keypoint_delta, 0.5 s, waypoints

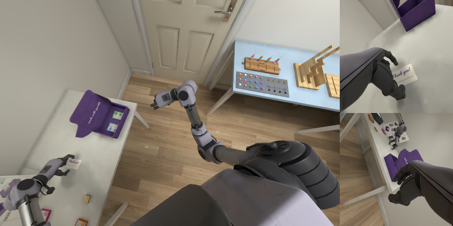R -65 640 262, -36 91 20, -87 -24 -44, 38, tips 16 20 124, 23 73 125, 5 73 125, -11 40 66, -27 38 59. L -614 759 -79, 0 100 2, -3 2 -100, 39, tips 15 -9 119, 24 -84 120, 5 -43 74, -11 -40 66, -27 -38 59. Base. Camera 1583, 0 95 32, 100 0 0

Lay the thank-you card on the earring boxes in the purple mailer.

R500500500t500500500i500500500r500500500l500500500 L501523500498501496497501505t500502499i500499499m500500501r500500500l500500500 B500500500
